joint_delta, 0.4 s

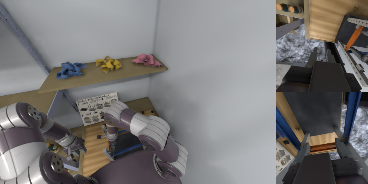R joints -42 38 41 89 68 10 65, 320 96 176, -1 22 -98, -100 1 1, 85. L joints 21 21 30 117 0 21 -21, 298 278 271, -16 -6 -98, 0 -100 6, 31. Torso joints 986. Base. Camera 20 -24 987, 68 -23 -69, -32 -95 0

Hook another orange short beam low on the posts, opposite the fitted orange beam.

R501494515491509500490509 L500501500499500501500500 B500500500
